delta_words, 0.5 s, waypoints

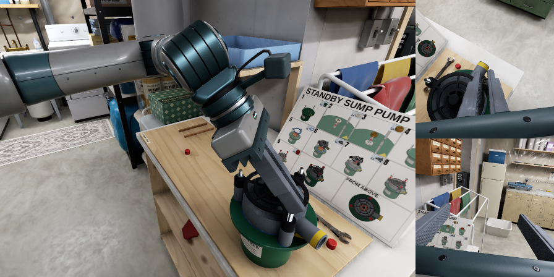R 236 -45 38, 74 7 66, 66 3 -75, 128. L 132 257 249, 57 79 -19, -31 0 -95, 12. Base. Camera 491, -1 50 87, 100 1 0

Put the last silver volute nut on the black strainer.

R right 0 L right 2 down 3 tipaway 1 close 12 B500500500
